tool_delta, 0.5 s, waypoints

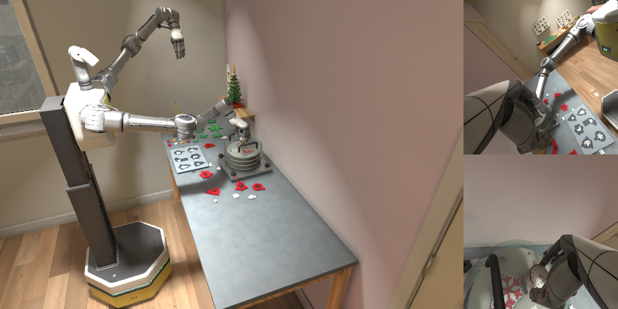R 38 840 1545, 1 100 -1, 89 -1 -45, 24, tips 14 24 133, 18 78 135, 7 49 68, -12 46 60. L -341 407 1835, 1 100 0, -37 0 93, 38, tips 14 -24 134, 25 -78 136, 7 -78 136, -11 -78 131. Base. Camera 1845, -2 52 85, 100 3 0

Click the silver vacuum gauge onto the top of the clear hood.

R500499513500500500485t501541484i506454480m500500500r500500500 L499500501500500500501t500499499m500500500r500501500 B500500500
